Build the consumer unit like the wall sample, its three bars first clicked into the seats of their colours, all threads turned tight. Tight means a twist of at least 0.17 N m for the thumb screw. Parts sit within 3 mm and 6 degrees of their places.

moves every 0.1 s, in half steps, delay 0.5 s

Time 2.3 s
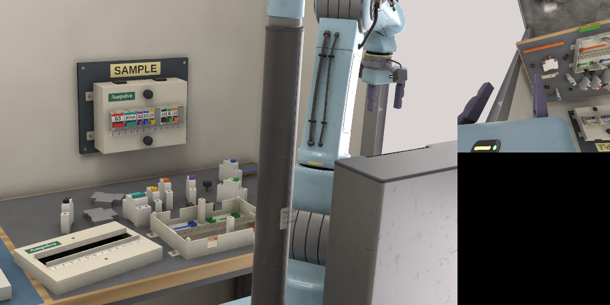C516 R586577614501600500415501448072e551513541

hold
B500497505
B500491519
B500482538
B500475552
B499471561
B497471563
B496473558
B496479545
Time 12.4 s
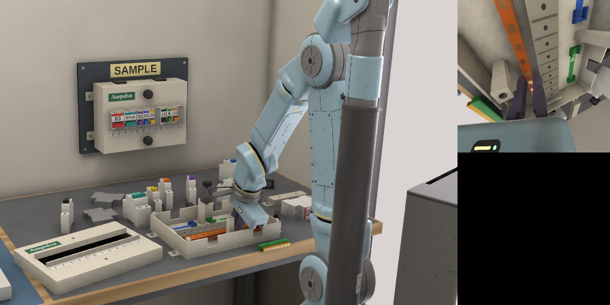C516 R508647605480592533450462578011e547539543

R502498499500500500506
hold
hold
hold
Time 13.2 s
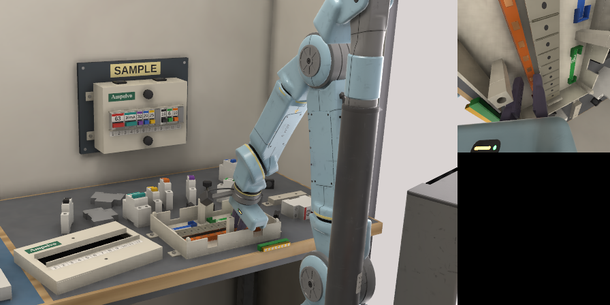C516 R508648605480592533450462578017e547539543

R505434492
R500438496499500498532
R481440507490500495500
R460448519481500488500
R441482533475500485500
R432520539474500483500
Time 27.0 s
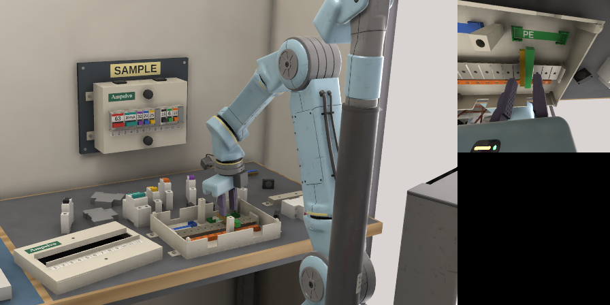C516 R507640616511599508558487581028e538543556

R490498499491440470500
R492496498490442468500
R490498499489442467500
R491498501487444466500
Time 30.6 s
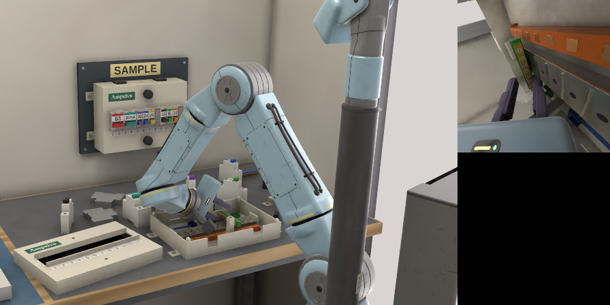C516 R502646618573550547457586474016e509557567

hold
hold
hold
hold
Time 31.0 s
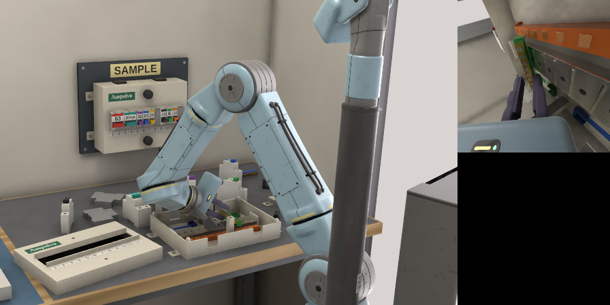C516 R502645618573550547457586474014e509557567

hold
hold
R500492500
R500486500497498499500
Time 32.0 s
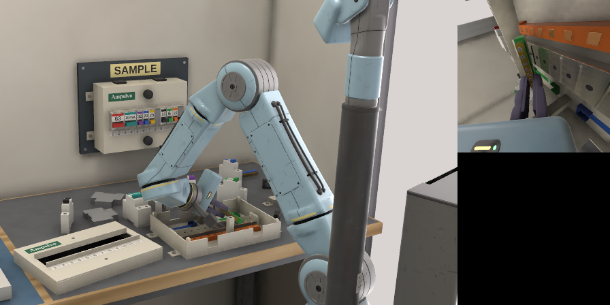C516 R502643618572552546458585469007e512555566

R496494509451458511500
R496494509453456514500
R495494510455454515500
R495494510458452516500
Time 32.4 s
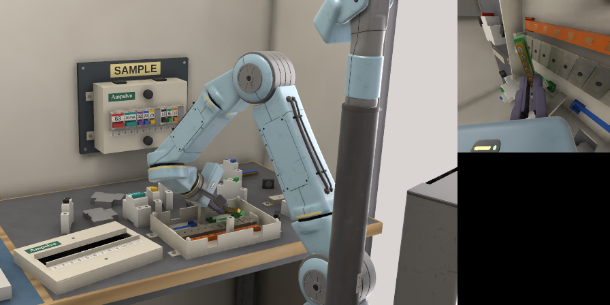C516 R502642619560570539464567435007e521551565

R495496510462450518500
R495498510463448520500
R495498510467448522500
R495502510471448525500
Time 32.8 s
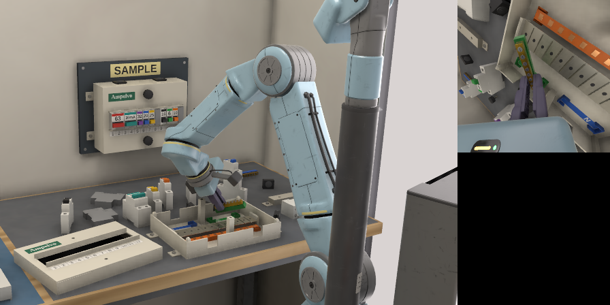C516 R501641621541587527486536408007e530548566

R495504508475450524500
R494508506480456521500e538508528
R497514502486468515500e530510526
R498516501491478512500
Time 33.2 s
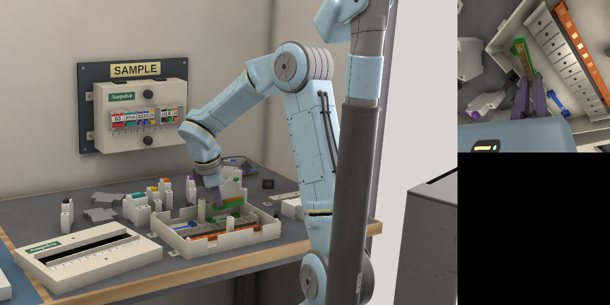C516 R500640623523596516515512402007e537547567

R499510498
R500504500
R500500500500500500500
hold
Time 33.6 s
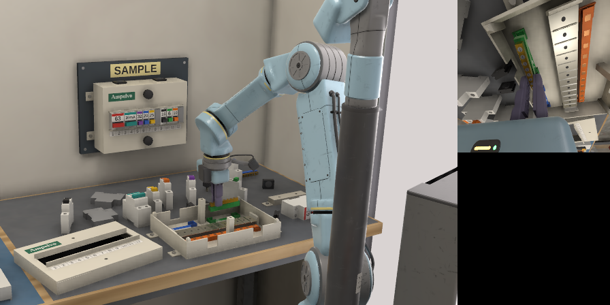C516 R499642625502600503549501413007e546548573

hold
R503512501502500499500
R505522504504500500500
R504522502
R502518499
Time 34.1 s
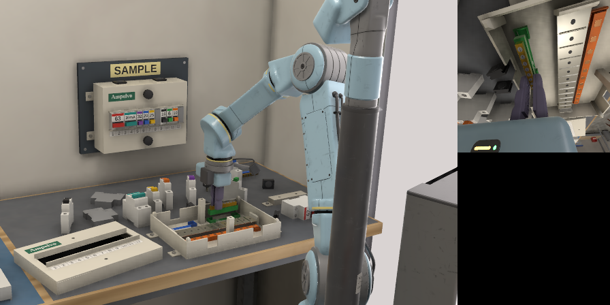C516 R499643624499600501553501415007e547549574

R500518500
R501520502
R503524501
R503530501
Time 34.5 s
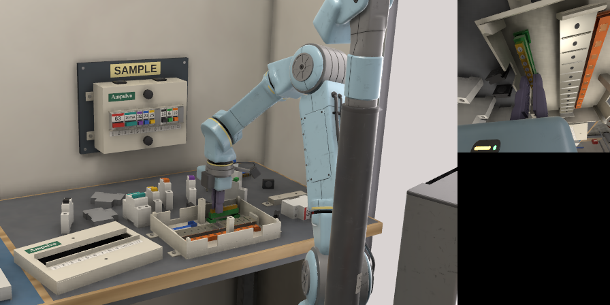C516 R499646625499600502553502415007e547549575

R503530501
R503528501
R503518501
R503506501
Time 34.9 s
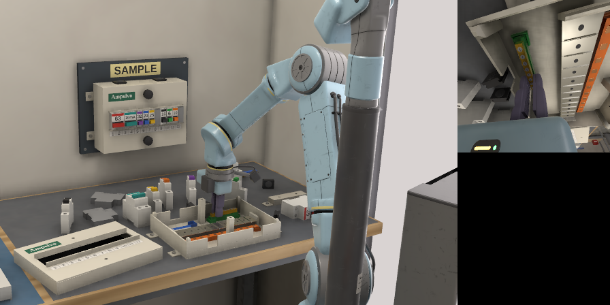C516 R499648625498600503553503415007e547550577

R503500501
R503498501
hold
R503496501
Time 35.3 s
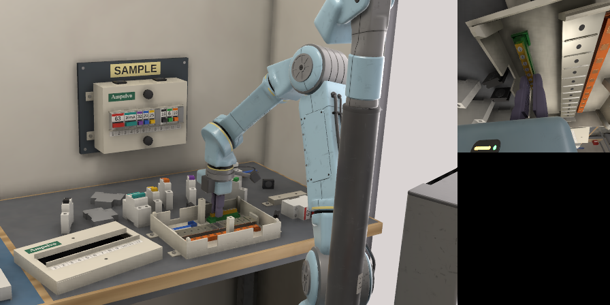C516 R499648625498600503553503415007e547550576

hold
hold
R503498498500500500510
R503498498500500500507
R502498499
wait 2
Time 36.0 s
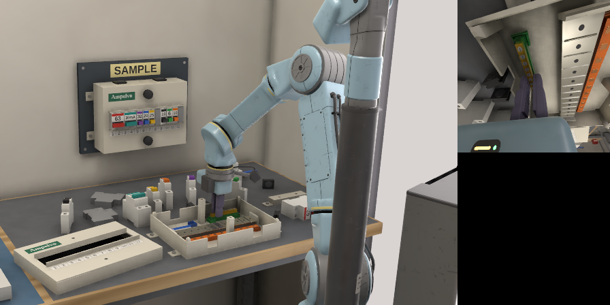C516 R499648625499600502553503415007e547550576

hold
hold
R500468500
R501438502502500499521
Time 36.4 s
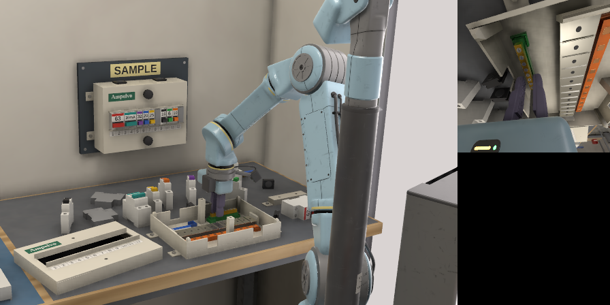C516 R499648625499600502553503415014e547550576

R504422511503498498500
R508424528504498495500
R517446560507500491500
R524470591510500489500
R530488608510498489500
R530494608512498488500
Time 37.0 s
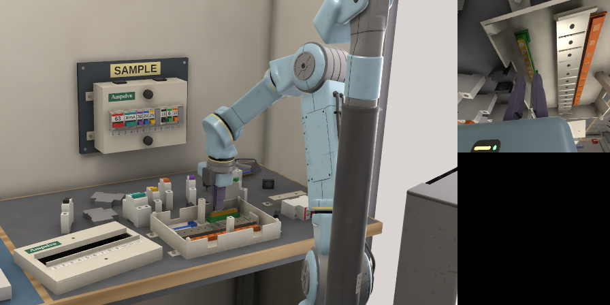C516 R500641625499600503553503415015e548548572

R530498608512498488500
R530500608512498488500
R531500610512498488500
R530500608512498488500
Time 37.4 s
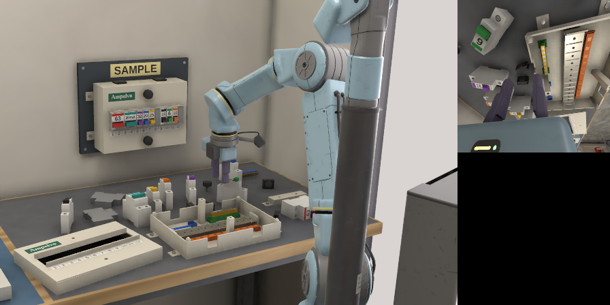C516 R504629640505599509554505416035e548550576

R531502610513498487500
R531502610513498487500
R528502609512498488500
R530506608513498490500
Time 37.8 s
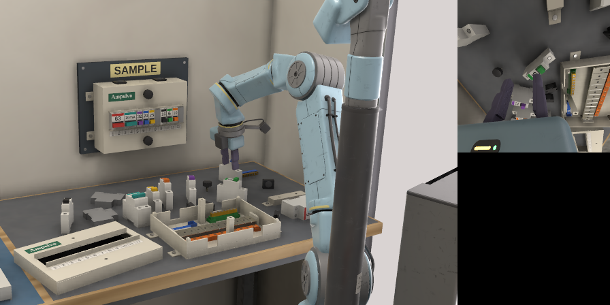C516 R511628663514598517555507417035e545558589

R529514602513498490500
R526520594510498489500
R522534583510498489500
R519554570511500491500
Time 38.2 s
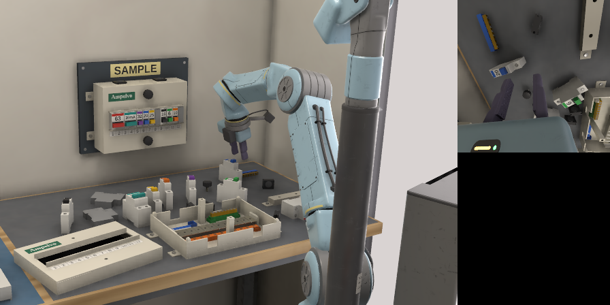C516 R518628686523594525557508418035e541571602

R516560549511500491500
R506556525508498493500
R500534507
R499516503
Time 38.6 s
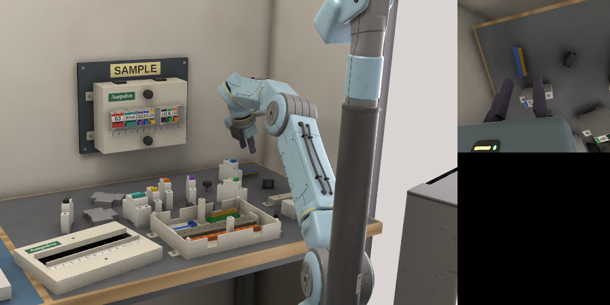C516 R524631707530590532559510420035e536589615

hold
hold
R502512499500502500500
R502526496499502498500e509502504
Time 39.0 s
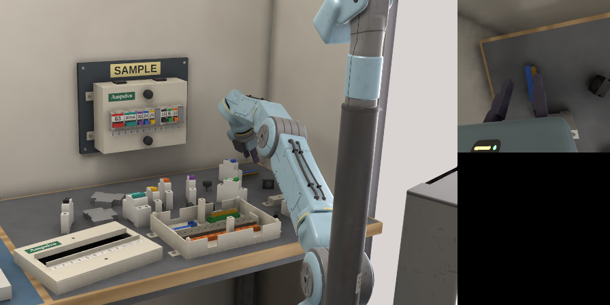C516 R527641716534586538560511420035e534597619

R502530496e509502504
R502524499
R500516500
R500514500500500500480
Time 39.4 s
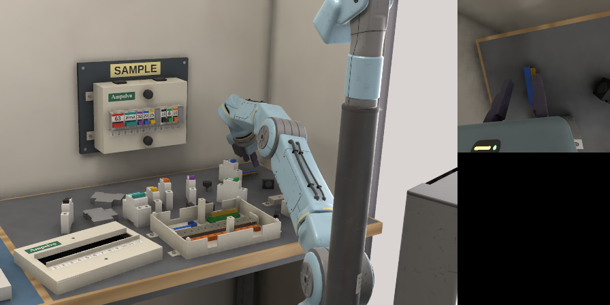C516 R527644716534586538560511421035e535598619

R499506503
hold
hold
R498500501
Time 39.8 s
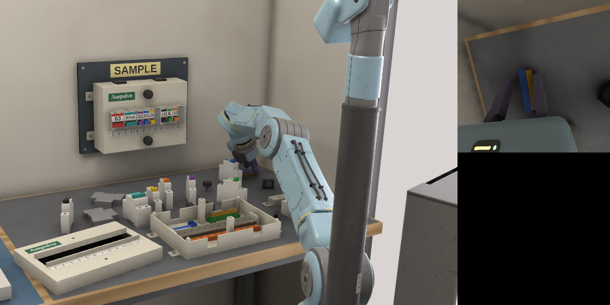C516 R527649716535586537559511420035e536599620

hold
hold
hold
hold
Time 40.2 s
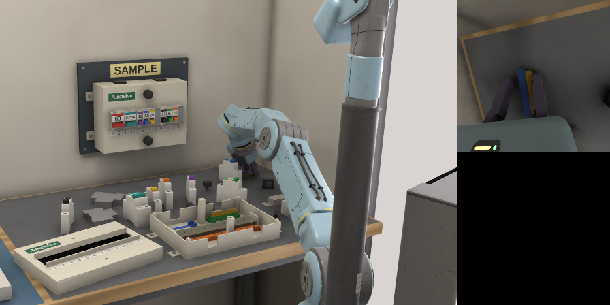C516 R527650716535586538559511420035e536599620

R502492499500500500490
R502482499
R500460500
R498444501
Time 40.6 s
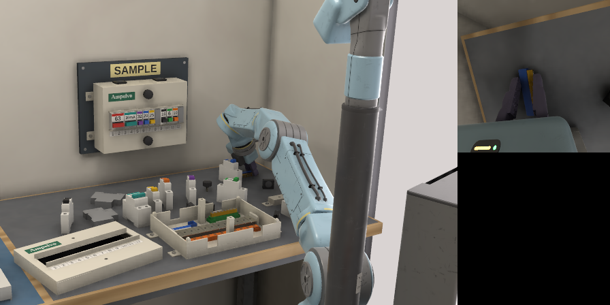C516 R527650716535586538559511420021e535600620

R499430498501502502500
R499424498501504502500
R495432484499510503500
R491454459497520507500
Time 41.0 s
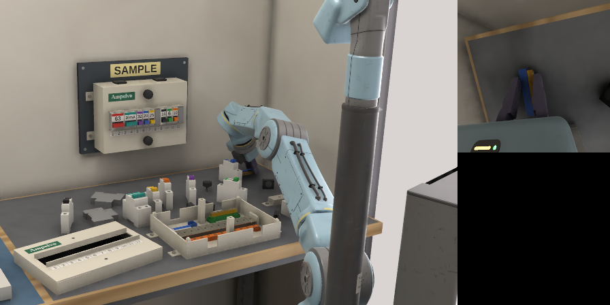C516 R527646716535586537559511420021e535599620

R490466436493526509500
R485478418493532511500
R481490406493536511500
R481494395495540510500
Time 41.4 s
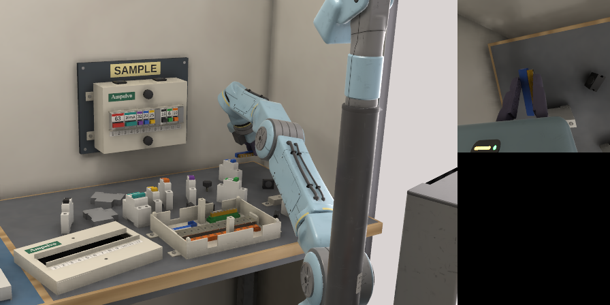C516 R526631715535586536556512418021e532598619

R479498387492546510500e514428445
R476500379491548508500
R477500376491550508500
R476500379491550505500
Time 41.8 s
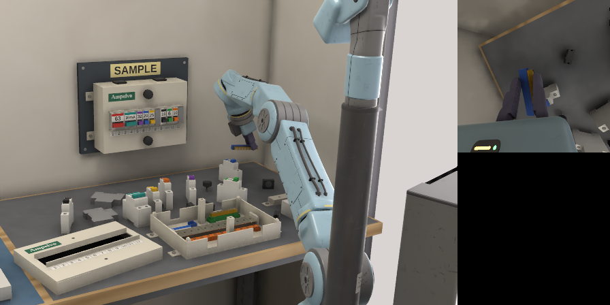C516 R523626698535590525535512407021e534581609

R478500378490550503500
R477500376489550502500
R476500379490548499500
R475500377491550496500
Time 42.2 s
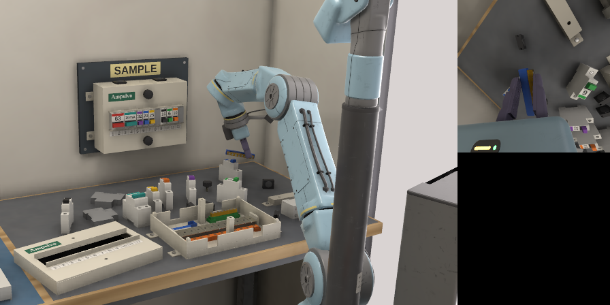C516 R519626676535593510505509401021e536569600

R476502379490550495500
R477508381489548493500
R475520382489548493500
R478534394489546490500
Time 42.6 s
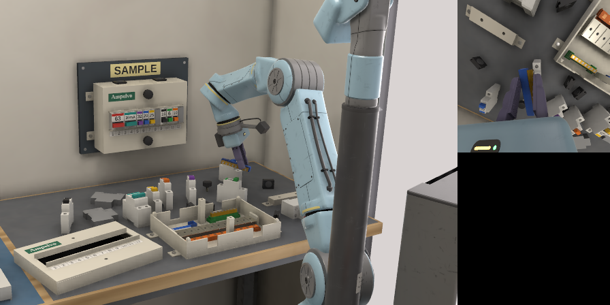C516 R513626647533594490463502407021e536556584

R482552420489540490500
R488560449492532491500
R494554475494522494500e493516523
R498538492498514497500e497514523
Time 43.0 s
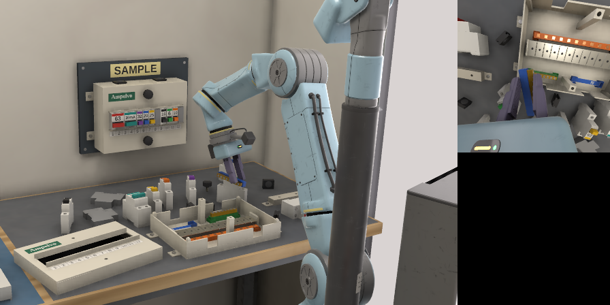C516 R508628620529591471432499426021e536550573

R499518498499506498500
hold
hold
hold
